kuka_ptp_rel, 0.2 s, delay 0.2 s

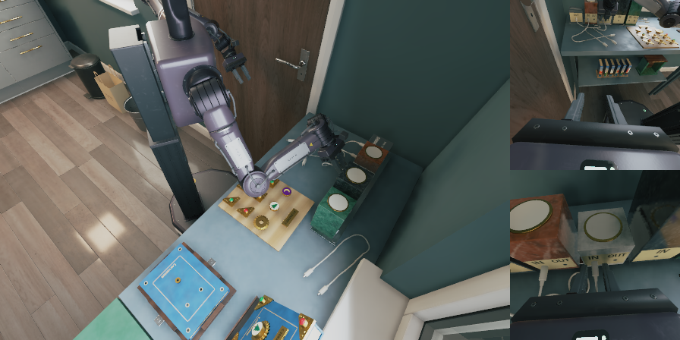R joints 13 32 -6 104 -61 -98 -54, 522 -394 48, 35 -61 -71, -87 -49 0, 27. L joints 51 110 -83 135 -21 30 -131, 329 227 110, 28 -77 -57, -94 -34 0, 40. Torso joints 677. Base. Camera -18 -829 835, 21 56 -80, 94 -35 0

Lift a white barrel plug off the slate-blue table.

R: PTP_REL {A1 0.32, A2 1.59, A3 -2.75, A4 1.41, A5 0.48, A6 -1.54, A7 2.03}
